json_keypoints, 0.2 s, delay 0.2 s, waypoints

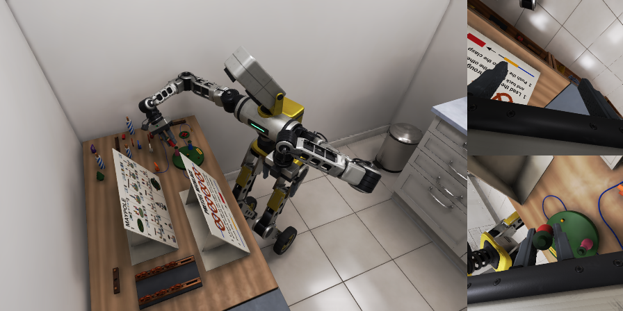R 352 -335 170, -6 61 -79, 52 -66 -54, 25. L 299 260 314, 0 0 -100, 0 100 0, 110. Base. Camera 889 607 1147, -50 -49 -72, -69 72 -1
{"right": {"points": [359.9, -407.4, 265.5, 340.5, -319.9, 182.5, 364.0, -349.4, 158.1]}, "left": {"points": [299.1, 260.2, 434.4, 299.1, 325.1, 314.4, 299.3, 195.1, 314.5]}, "base": [0.0, 0.0, 0.000]}

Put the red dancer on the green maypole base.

{"right": {"points": [327.1, -387.4, 241.3, 311.2, -319.5, 143.2, 326.1, -330.3, 135.4]}, "left": {"points": [299.1, 260.2, 434.5, 299.0, 325.1, 314.5, 299.2, 195.1, 314.6]}, "base": [-0.4, 0.0, 0.000]}
